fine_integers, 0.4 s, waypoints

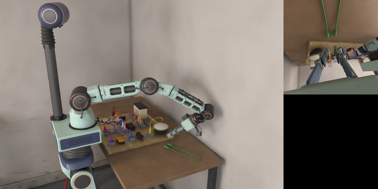R 541 -73 89, -43 60 -67, -82 -57 1, 28. Base. Camera -200 -1309 873, 38 86 -35, 91 -41 -1
54060,-7261,8863,-22865,11928,10176,2773,0,0,0

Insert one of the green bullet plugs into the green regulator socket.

54095,-7700,4799,-20779,13266,10223,2771,-6,3,0
